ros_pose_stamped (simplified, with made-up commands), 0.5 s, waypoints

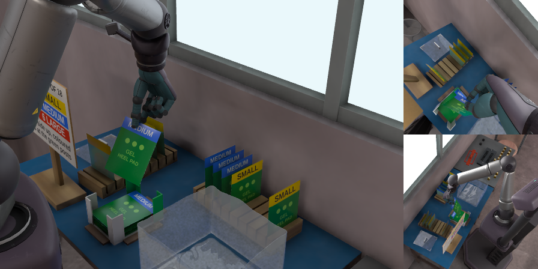R 392 183 222, -50 -16 -85, 75 42 -52, 0, tips 15 39 124, 16 54 125, 6 44 64, -10 41 58, -22 41 53. Base. Camera 51 -711 707, 43 77 -48, 87 -49 1
pose: {position: {x: 0.3925, y: 0.1829, z: 0.2219}, orientation: {x: -0.497, y: -0.823, z: 0.204, w: 0.181}}
gripper: {position: 0.0000}
thumb: {thumb_x: 0.0152, thumb_y: 0.0392, thumb_z: 0.1243}
index: {index_x: 0.0164, index_y: 0.0535, index_z: 0.1253}
middle: {middle_x: 0.0060, middle_y: 0.0443, middle_z: 0.0644}
ring: {ring_x: -0.0098, ring_y: 0.0414, ring_z: 0.0578}
little: {little_x: -0.0216, little_y: 0.0406, little_z: 0.0527}
base: {forward: 0.0000, left: 0.0000, turn_left: 0.000}

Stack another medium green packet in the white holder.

pose: {position: {x: 0.3767, y: 0.2011, z: 0.1762}, orientation: {x: -0.540, y: -0.791, z: 0.214, w: 0.193}}
thumb: {thumb_x: 0.0161, thumb_y: 0.0458, thumb_z: 0.1223}
index: {index_x: 0.0171, index_y: 0.0475, index_z: 0.1229}
middle: {middle_x: 0.0060, middle_y: 0.0442, middle_z: 0.0642}
ring: {ring_x: -0.0098, ring_y: 0.0415, ring_z: 0.0575}
little: {little_x: -0.0209, little_y: 0.0399, little_z: 0.0530}
